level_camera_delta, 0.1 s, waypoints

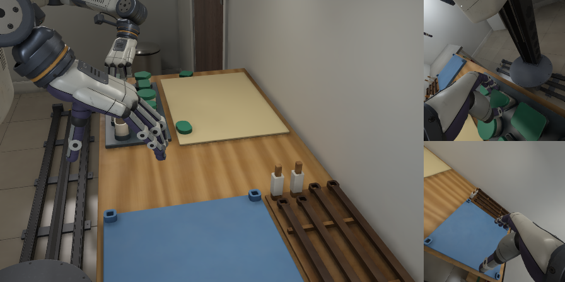R -136 309 499, 0 100 0, 98 0 21, 96, tips 15 -12 123, 21 106 124, 4 106 125, -13 107 122, -28 104 102. L -276 492 1147, 0 100 1, 27 -1 96, 40, tips 15 -20 124, 24 -75 125, 6 -75 125, -10 -43 56, -22 -42 51. Base. Camera 582, 0 51 86, 100 1 0

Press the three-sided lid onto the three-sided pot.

R500500500 L497507495500501500486t504459484i497521494m500522493r500500500l501500500 B500501500
